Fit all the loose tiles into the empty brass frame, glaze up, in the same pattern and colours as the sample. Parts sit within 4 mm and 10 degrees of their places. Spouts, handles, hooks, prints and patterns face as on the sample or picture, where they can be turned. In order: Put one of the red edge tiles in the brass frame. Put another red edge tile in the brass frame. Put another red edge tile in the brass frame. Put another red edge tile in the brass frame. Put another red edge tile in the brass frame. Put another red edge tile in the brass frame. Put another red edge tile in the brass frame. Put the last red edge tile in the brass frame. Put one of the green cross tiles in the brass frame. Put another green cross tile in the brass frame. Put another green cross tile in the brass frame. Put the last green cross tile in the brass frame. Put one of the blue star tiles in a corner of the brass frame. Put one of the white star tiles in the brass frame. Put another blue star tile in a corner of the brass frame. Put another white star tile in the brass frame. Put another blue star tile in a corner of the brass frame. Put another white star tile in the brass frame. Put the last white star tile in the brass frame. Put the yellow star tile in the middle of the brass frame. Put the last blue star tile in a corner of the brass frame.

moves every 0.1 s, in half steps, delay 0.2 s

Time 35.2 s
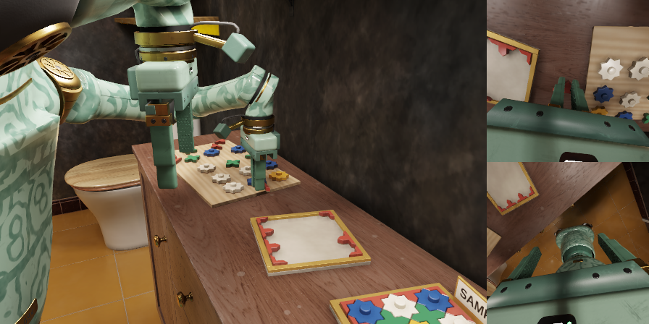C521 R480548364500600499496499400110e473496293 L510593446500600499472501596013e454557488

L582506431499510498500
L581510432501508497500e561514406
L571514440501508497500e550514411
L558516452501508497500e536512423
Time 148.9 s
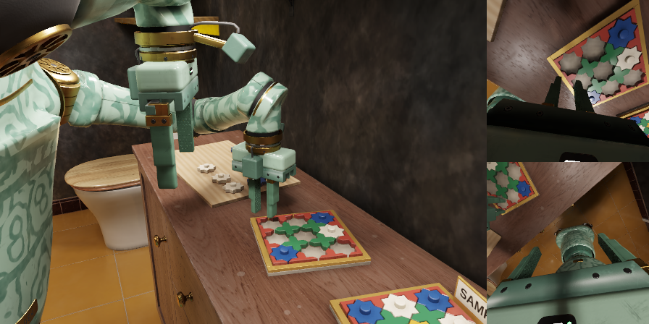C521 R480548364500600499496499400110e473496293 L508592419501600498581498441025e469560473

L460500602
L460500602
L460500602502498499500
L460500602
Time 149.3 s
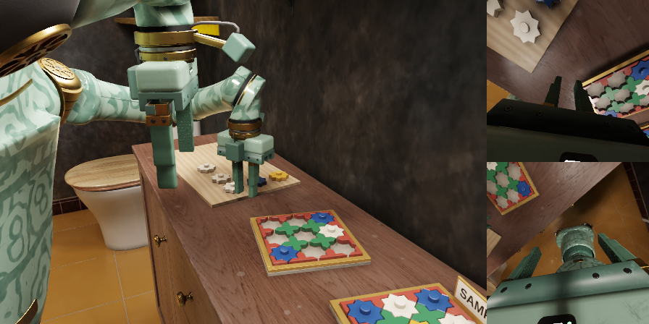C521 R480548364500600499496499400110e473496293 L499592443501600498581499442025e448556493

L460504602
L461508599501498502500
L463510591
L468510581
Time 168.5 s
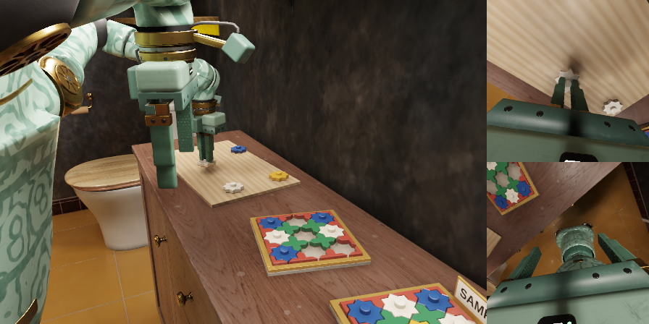C521 R480548364500600499496499400110e473496293 L476593496501600500581499442012e409510502

L550498411
L547502410
L541502420e559674502
L542500425e566684482
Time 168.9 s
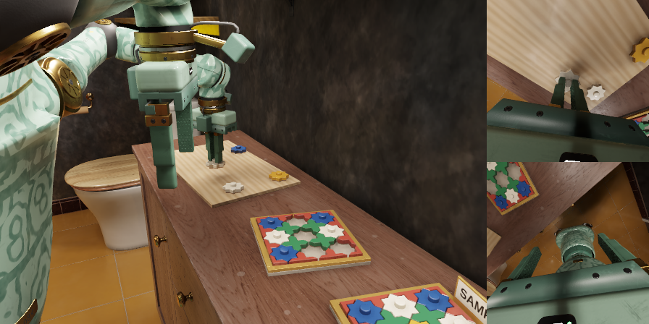C521 R480548364500600499496499400110e473496293 L485591479500600500581500441012e419525505

L552498414e592632463
L555498403
L555496401
L554498402
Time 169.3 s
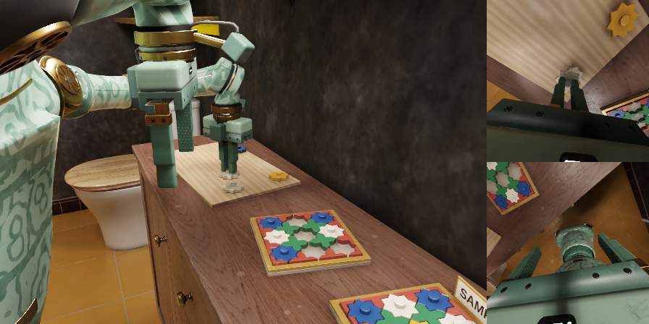C521 R480548365500600499496499400110e473496293 L492591464501600499581499442012e431551501

L554498402
L554500402
L552500403e580500435
L552500403499500498500
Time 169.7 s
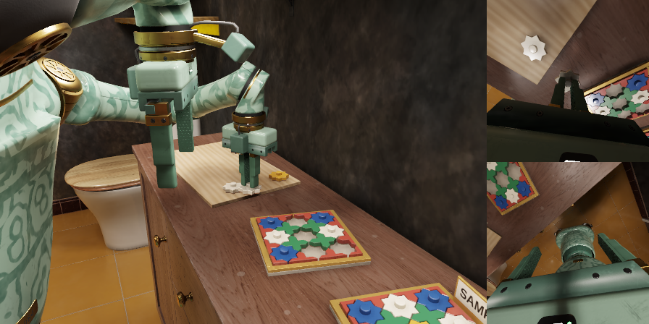C521 R480548364500600499496499400110e473496293 L506591441500600499581500442012e457559485

L552500403
L552502403
L551506405
L547512410
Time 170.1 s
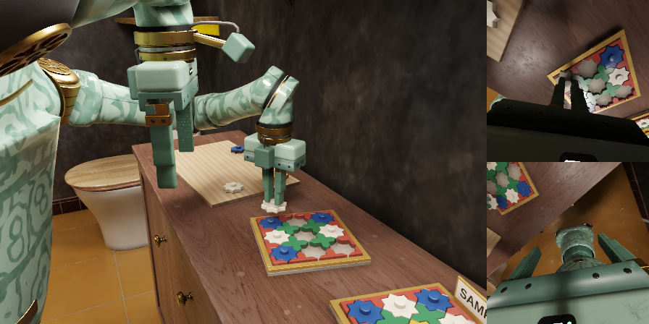C521 R480548364500600499496499400110e473496293 L517591419500600500581500441012e473558469

L541516420e531518415
L533516437e520520428
L521516457
L512514477
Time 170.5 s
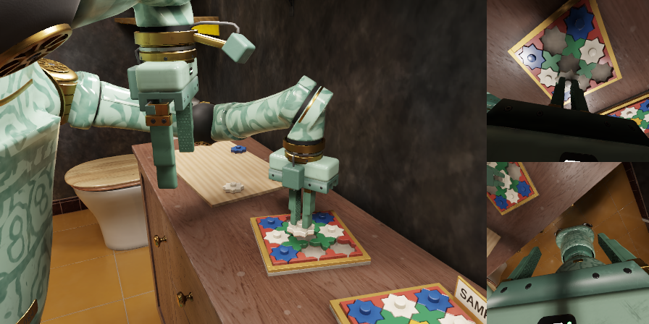C521 R480548364500600499496499400110e473496293 L527593401500600499581500441012e481560451

L505510493
L500506500
hold
hold
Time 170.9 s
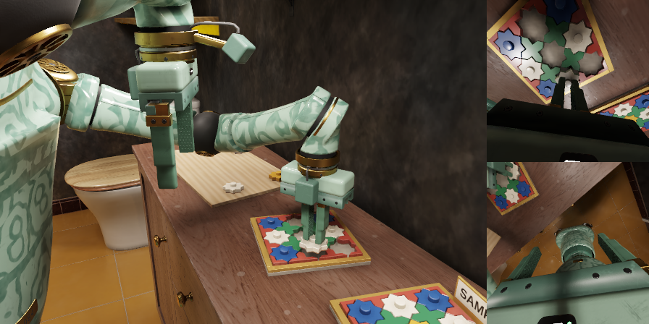C521 R480548364500600499496499400110e473496293 L530596397500600499581499442012e481562447

hold
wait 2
L500502500500502500500
L500504500500504500500
L500506500
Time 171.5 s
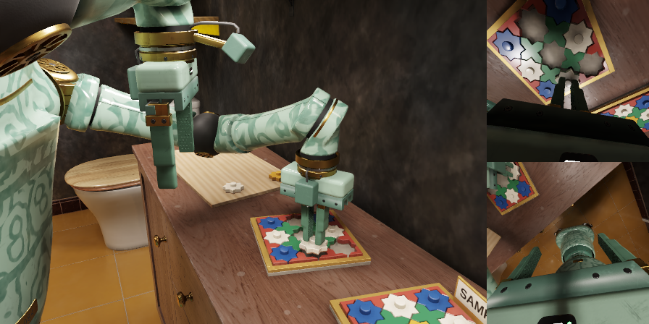C521 R480548364500600499496499400110e473496293 L530596397500600499581499442012e481562447

L500510500
L497512499
L497512499
L498508501
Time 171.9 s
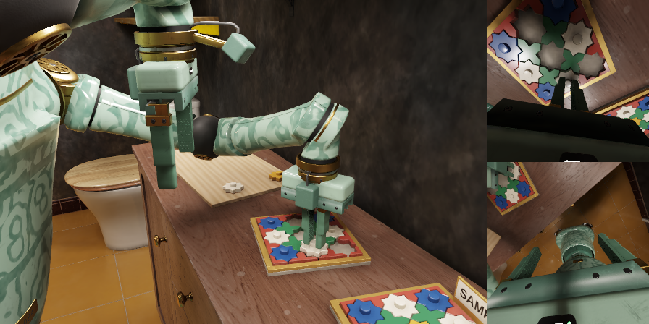C521 R480548364500600499496499400110e473496293 L530598397500600499580499440012e481564447

L500504500
hold
hold
hold
L498500501500500500513
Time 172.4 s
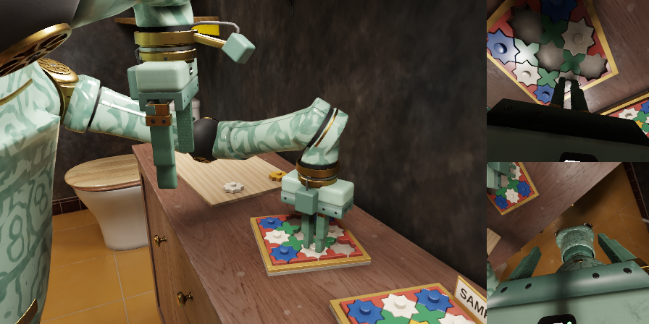C521 R480548364500600499496499400110e473496293 L530600397500600499580499440012e480565447

hold
hold
hold
L499494498
L499488498
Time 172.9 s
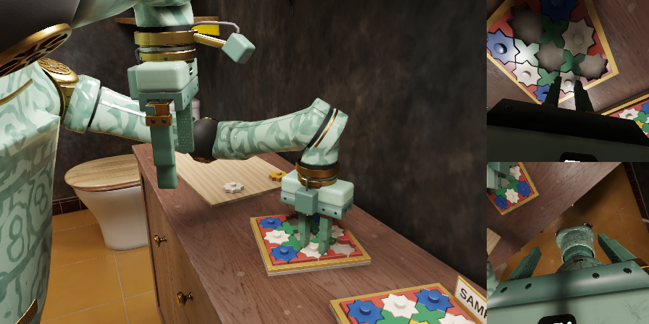C521 R480548364500600499496499400110e473496293 L530600397500600499580499440025e480565447

L498478501
L497468506
L489466518
L479474535500502500500
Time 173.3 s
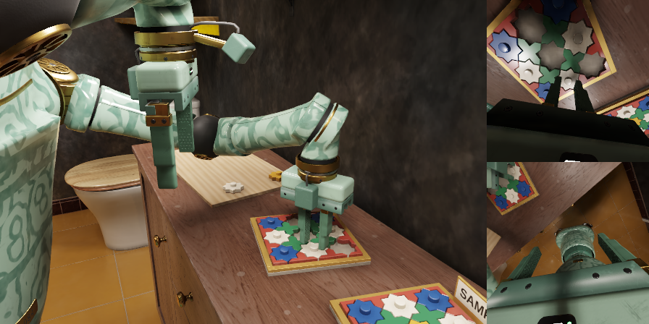C521 R480548364500600499496499400110e473496293 L530596397500600499580499440025e481562448

L468484560500506500500e480482569
L457492581500506500500
L448498590500504500500
L446500594501506502500
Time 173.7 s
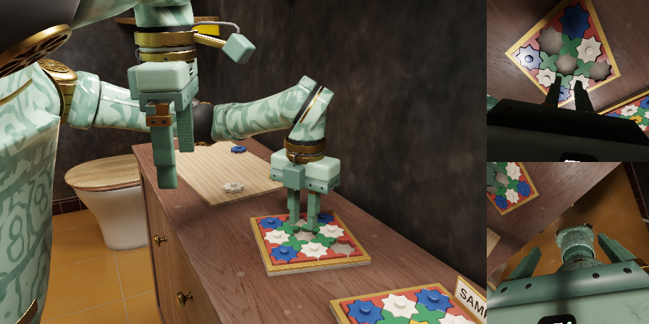C521 R480548364500600499496499400110e473496293 L524592409501600499578498438025e477558462

L447500596
L447500596499506503500
L447500596
L447500596501506502500e422494569
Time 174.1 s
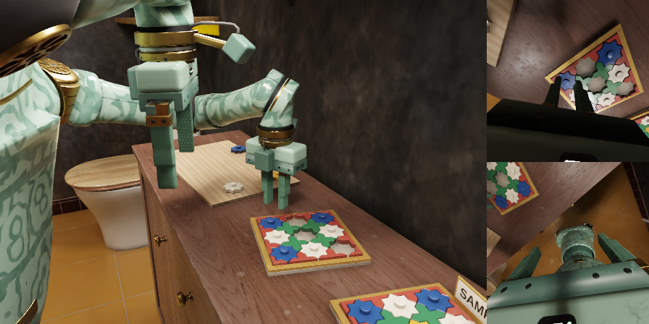C521 R480548364500600499496499400110e473496293 L513592429501600499576498435025e464558480

L447502596501506502500e418492562
L447506596500506500500e411486559
L450510589500504500500
L455512582501504502500
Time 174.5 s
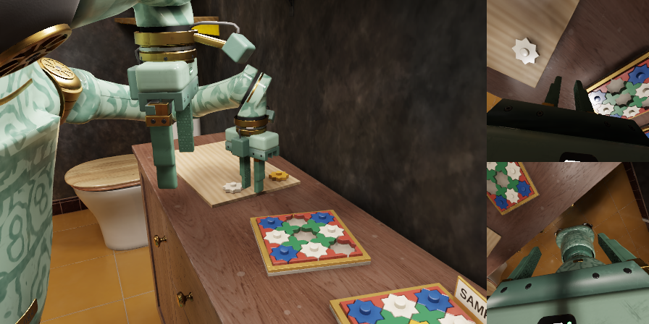C521 R480548364500600499496499400110e473496293 L503593447501600499574499432025e451556491

L464510565501506502500
L474508547
L484506528
L492504514
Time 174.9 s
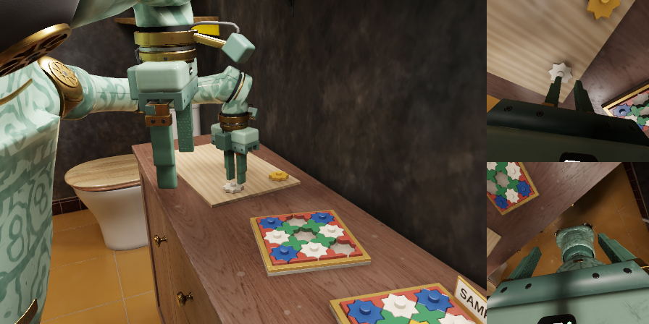C521 R480548364500600499496499400110e473496293 L495595462501600499571499430025e434551500

L496504505
hold
L499500498500502500500
hold
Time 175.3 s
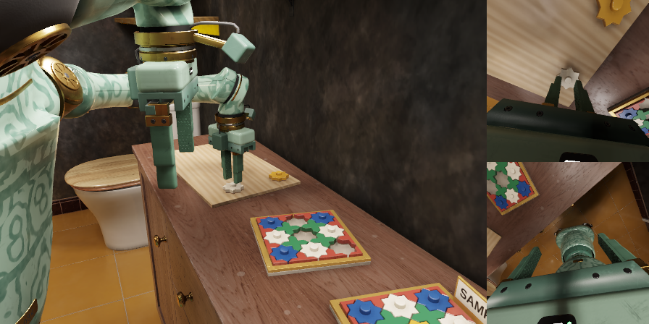C521 R480548364500600499496499400110e473496293 L493596465501600499571499430025e430548502

hold
hold
L500504500
L500512500
L500514500
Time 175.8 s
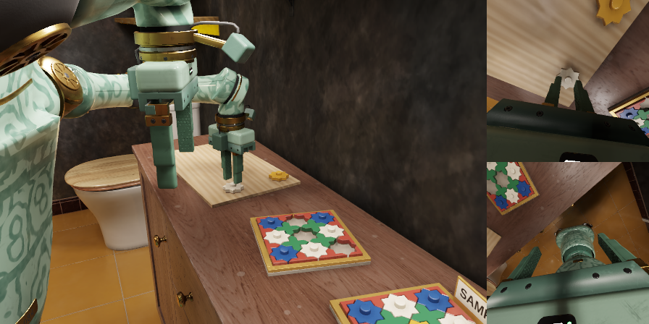C521 R480548364500600499496499400110e473496293 L493597465501600499570499429025e430548502

L500510500
hold
hold
hold
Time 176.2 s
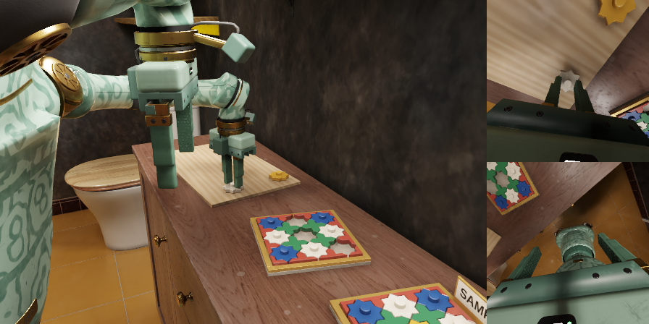C521 R480548364500600499496499400110e473496293 L493599465501600499570499429025e430549502

L500500500500500500475
hold
hold
hold
hold
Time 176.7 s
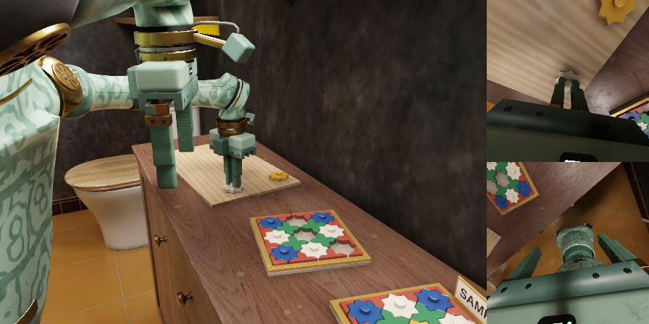C521 R480548364500600499496499400110e473496293 L494599465501600499570499429012e430549502

hold
L497492499
L499482498
L502468496
L507460492500498500500
L519466473500496500500
L536478454500494500500
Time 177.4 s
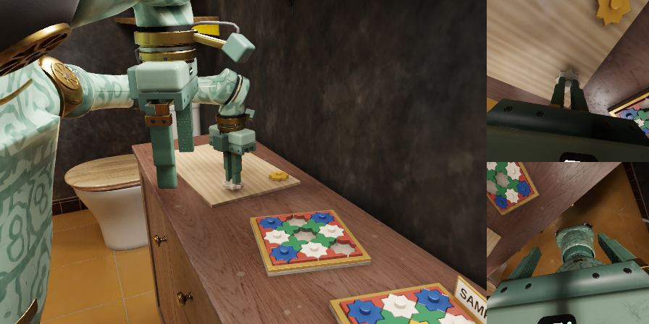C521 R480548364500600499496499400110e473496293 L494595465501600499570499429012e432548501

L552490435500492500500
L562496420502492499500
L565498413501492497500
L567500412499492498500
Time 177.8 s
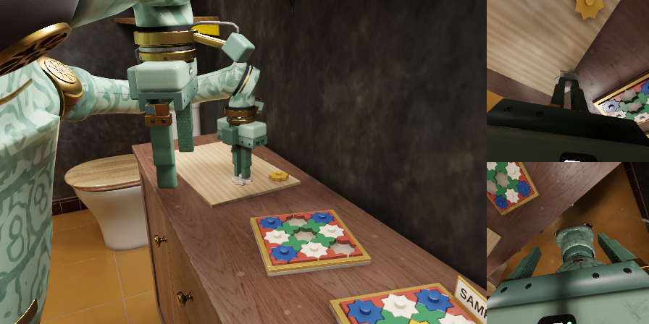C521 R480548364500600499496499400110e473496293 L501591456500600499573499432012e442553496

L565506413499492498500
L563510417501492497500
L554514427499492498500
L545516439499494498500e544520437
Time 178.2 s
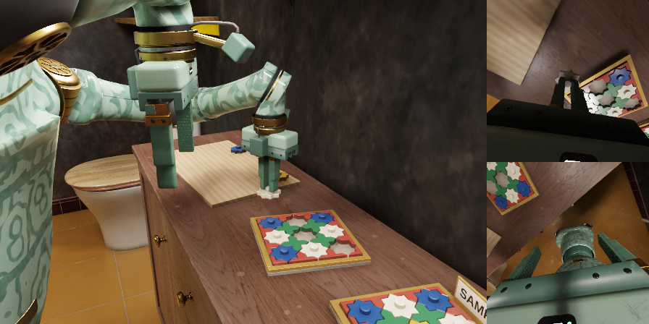C521 R480548364500600499496499400110e473496293 L517592435500600499578500437012e465557479

L531514459499494498500e527520454
L518514476
L507510489
L501506497
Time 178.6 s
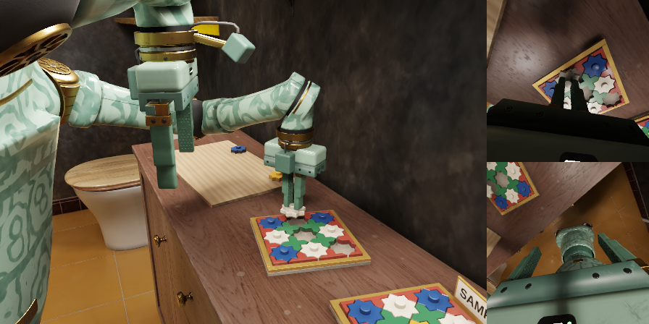C521 R480548364500600499496499400110e473496293 L525594424500600499580499440012e472560470

hold
L498500501
hold
hold
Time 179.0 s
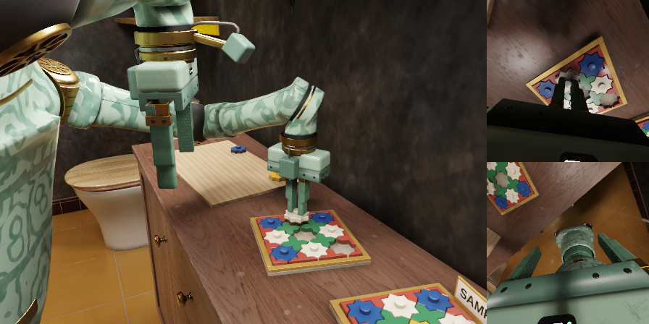C521 R480548364500600499496499400110e473496293 L526596423501600499581499441012e472561468

hold
L500502500500498500500
L500504500
L500508500
L499510498
L497512499
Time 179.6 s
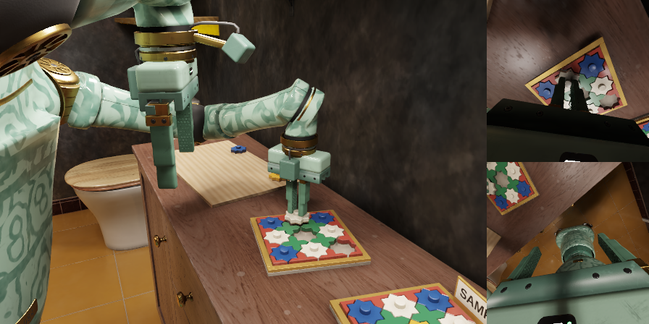C521 R480548364500600499496499400110e473496293 L526597423501600499581499442012e472562468

L498512501
L500508500
L500504500
hold
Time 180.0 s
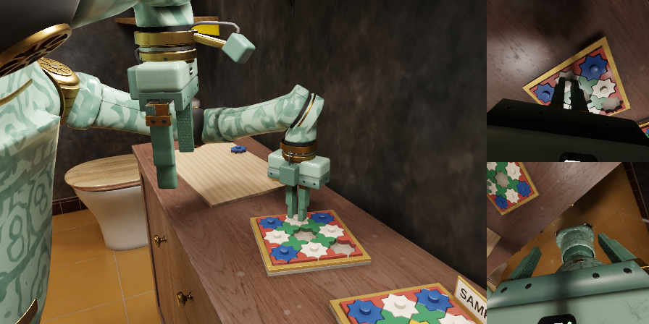C521 R480548364500600499496499400110e473496293 L526600423501600499581499442012e471564467

L498500501
hold
hold
L498500501500500500513
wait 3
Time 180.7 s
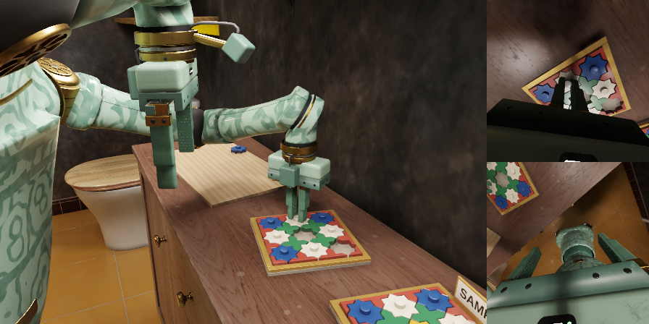C521 R480548364500600499496499400110e473496293 L526600423501600499581499442025e471564467

L499496498
L499488498
L499478503
L500466507
L497466523500498500500
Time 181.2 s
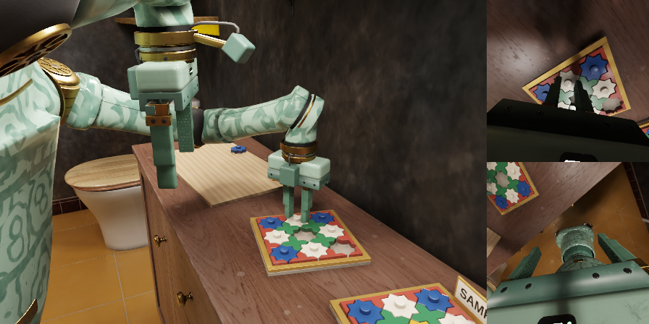C521 R480548364500600499496499400110e473496293 L526599423501600499581499442025e471563468

L496476544500494500500
L494486573500492500500
L493494595500490500500
L490498606500490500500e457500549
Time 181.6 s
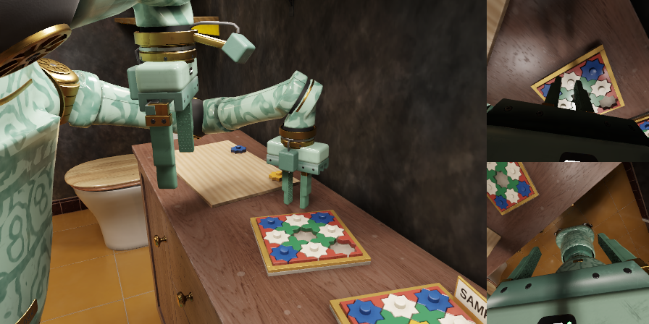C521 R480548364500600499496499400110e473496293 L526593430501600499583499444025e469558474

L490498610500490500500e456502544
L490502610500490500500
L491506612500490500500
L492508605501492502500
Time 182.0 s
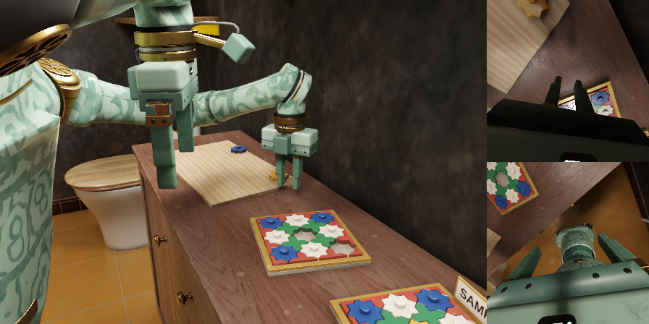C521 R480548364500600499496499400110e473496293 L524592453501600499587499450025e459558484

L492510597503492501500
L494510580502492499500
L495510559502492499500
L495508535500494500500
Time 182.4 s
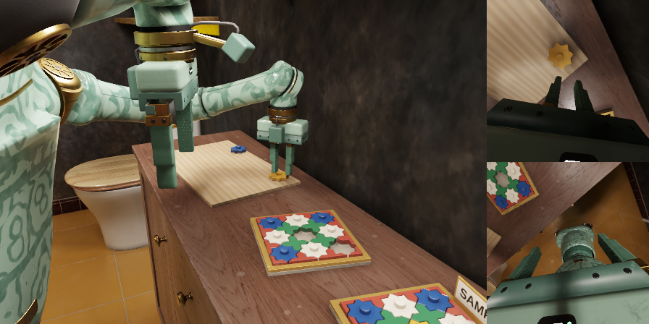C521 R480548364500600499496499400110e473496293 L523594472500600499589499455025e454557488

L497506515
hold
hold
hold
